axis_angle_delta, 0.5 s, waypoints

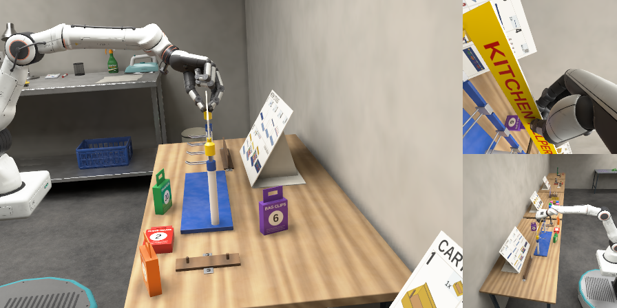R 814 -178 317, 10 -61 -79, 99 2 10, 0, tips 21 56 176, 33 76 178, 9 76 177, -14 61 79, -31 59 72. Base. Camera 772 -1610 616, 7 95 -31, 99 -9 -5

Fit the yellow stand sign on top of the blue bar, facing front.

position: 0.0 0.0 -0.6; gripper: 0.0; thumb: 0.1 2.3 -0.9; index: -0.2 -1.2 -0.5; middle: -0.1 -1.0 -0.5; ring: -0.1 0.0 0.0; little: 0.1 0.0 0.0
base: 0.0 0.0 0.0
